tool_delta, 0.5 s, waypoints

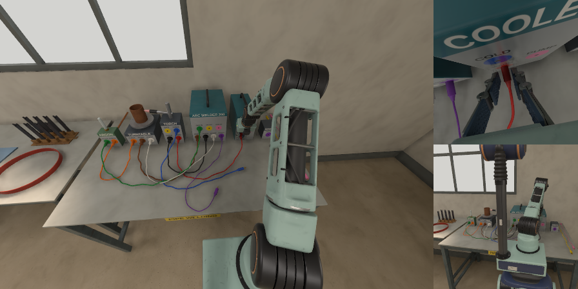R 157 635 692, -2 91 42, 100 0 7, 26. Base. Head -4 46. Camera 1481, 0 72 70, 100 0 0

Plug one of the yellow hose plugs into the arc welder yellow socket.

R458521433482499539500 B500500500 E501500
